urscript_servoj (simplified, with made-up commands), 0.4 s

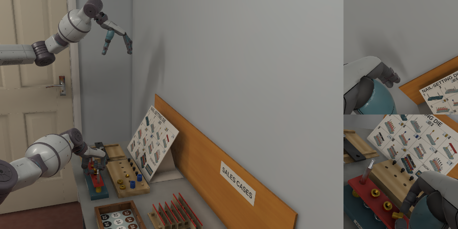R joints 38 56 -53 119 24 -59 49, 582 -210 72, 5 1 -100, 98 21 5, 4, tips 26 41 132, 27 73 135, 9 56 79. L joints 93 29 -47 90 50 -103 41, 800 131 587, 0 0 -100, -100 0 0, 119, tips 22 14 152, 30 -130 154, 6 -130 154. Torso joints 547. Base. Camera 236 -1608 888, 44 83 -34, 89 -45 5
right: servoj([0.6698, 0.9735, -0.9291, 2.0778, 0.4167, -1.0229, 0.8594])
right: rq_move(247)
right: set_thumb([0.026, 0.041, 0.132])
right: set_index([0.027, 0.073, 0.135])
right: set_middle([0.009, 0.056, 0.079])
left: servoj([1.6250, 0.4981, -0.8142, 1.5679, 0.8674, -1.7983, 0.7133])
left: rq_move(0)
left: set_thumb([0.022, 0.014, 0.152])
left: set_index([0.030, -0.130, 0.154])
left: set_middle([0.006, -0.130, 0.154])
set_torso([0.547])
set_base([0.000, 0.000, 0.0000])

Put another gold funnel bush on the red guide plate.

right: servoj([0.6625, 0.9667, -0.9319, 2.0679, 0.4047, -1.0156, 0.8602])
right: rq_move(255)
right: set_thumb([0.026, 0.047, 0.130])
right: set_index([0.028, 0.067, 0.132])
left: servoj([1.6258, 0.4976, -0.8142, 1.5668, 0.8672, -1.7983, 0.7128])
set_base([0.000, 0.000, -0.0001])
